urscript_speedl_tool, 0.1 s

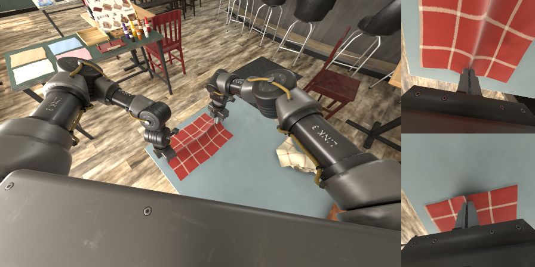R 95 621 485, 3 100 4, 68 1 -74, 3. L -158 621 256, -1 100 -1, 68 0 -74, 3. Base. Head 9 57. Camera 658, 0 84 54, 100 0 0

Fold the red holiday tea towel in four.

speedl(in_tool([0.019, 0.002, -0.091, 0.01, 0.07, 0.00]), a=5) # right
rq_move(245) # right
speedl(in_tool([0.015, -0.005, -0.092, 0.00, -0.10, 0.00]), a=5) # left
rq_move(243) # left
set_base([0.000, 0.000, 0.00])
set_head([0.00, 0.00])
